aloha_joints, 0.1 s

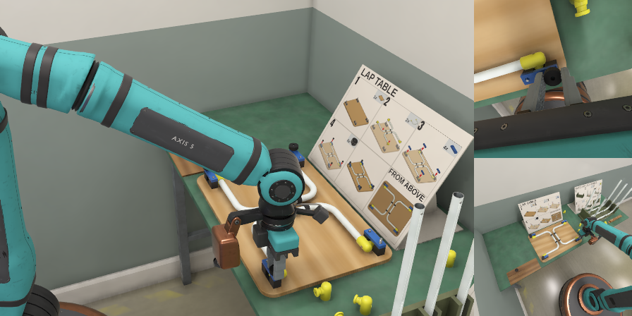R joints 22 0 122 0 58 167, 558 -201 760, 0 0 -100, -15 -99 0, 24. Camera 138 -904 1546, 36 76 -54, 90 -44 -1
[0.383, -0.002, 2.126, -0.004, 1.019, 2.910, 0.22]

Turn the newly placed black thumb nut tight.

[0.382, -0.003, 2.126, -0.006, 1.018, 2.913, 0.00]
